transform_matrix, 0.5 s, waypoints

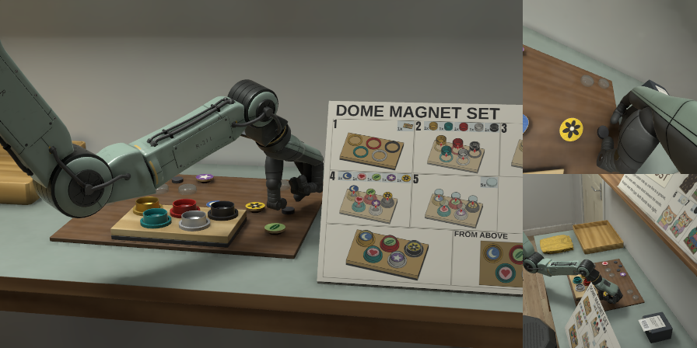R 623 -368 25, 0 0 -100, 91 -42 0, 16, tips 22 31 129, 23 81 130, 8 52 89, -13 49 79. Base. Camera -882 -771 622, 90 28 -32, 28 -96 -3
matrix: 0.418 0.909 -0.001 0.623 0.909 -0.418 0.002 -0.368 0.001 -0.002 -1.000 0.025; gripper: 0.016; thumb: 0.022 0.031 0.129; index: 0.023 0.081 0.130; middle: 0.008 0.052 0.089; ring: -0.013 0.049 0.079
base: 0.000 0.000 0.000

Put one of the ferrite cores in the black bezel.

matrix: 0.447 0.895 -0.001 0.627 0.895 -0.447 0.003 -0.361 0.002 -0.002 -1.000 0.021; gripper: 0.017; ring: -0.013 0.049 0.080
